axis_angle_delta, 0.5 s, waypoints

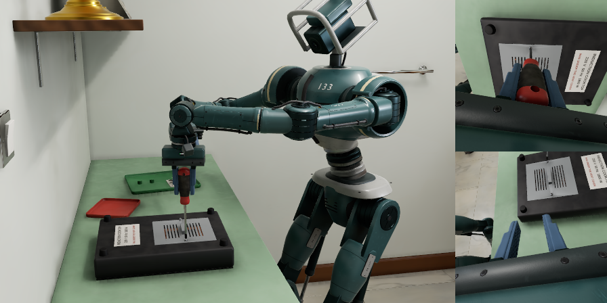R 447 -218 230, 20 74 -64, 97 -25 1, 36. L 608 65 213, 1 0 -100, 85 -52 1, 31. Base. Camera 1179 1267 659, -49 -83 -25, -86 51 -1

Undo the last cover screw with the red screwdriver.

right position: 0.0 0.0 0.0
left position: 0.1 -0.2 0.1; rotation: 0.01 -0.01 -1.00 66.7; gripper: 0.0
